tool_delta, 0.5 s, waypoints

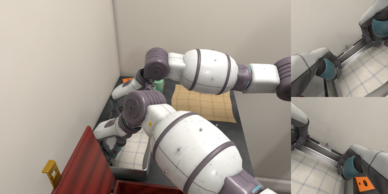R -92 580 719, 1 100 -1, -96 1 27, 0, tips 22 59 150, 30 74 154, 6 70 153. L -118 579 530, 1 100 0, 96 -1 -27, 0, tips 23 -63 150, 30 -81 153, 6 -75 153. Base. Camera 622, -2 57 82, 100 3 0

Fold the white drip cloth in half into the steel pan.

R500500499500500501521t499478504i500504500m500509501 L500501500500500501522t498527503i500503501m500497501 B500499500
